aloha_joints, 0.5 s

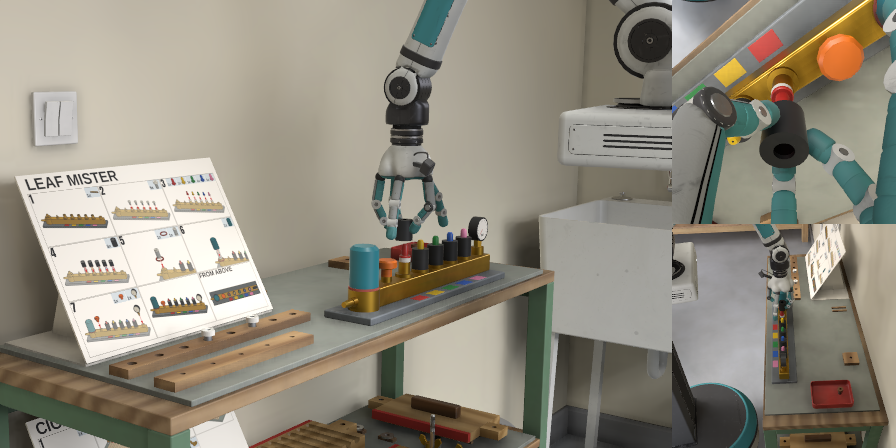R joints 2 33 123 0 24 9, 489 -14 154, 0 0 -100, 98 -18 0, 25, tips 0 -19 146, 92 -30 144, 12 17 146, -13 18 147, -90 -29 144. Torso joints 859. Camera -163 1670 441, 42 -89 -16, -90 -43 1
[0.033, 0.584, 2.138, -0.002, 0.416, 0.149, 0.16, 0.000, -0.019, 0.146, 0.092, -0.030, 0.144, 0.012, 0.017, 0.146, -0.013, 0.018, 0.147, -0.090, -0.029, 0.144, 0.859]

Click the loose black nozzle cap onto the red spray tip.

[0.032, 0.622, 2.135, 0.001, 0.384, 0.149, 0.07, 0.000, 0.009, 0.126, 0.091, -0.029, 0.145, -0.005, -0.004, 0.129, 0.005, -0.007, 0.127, -0.089, -0.028, 0.145, 0.859]
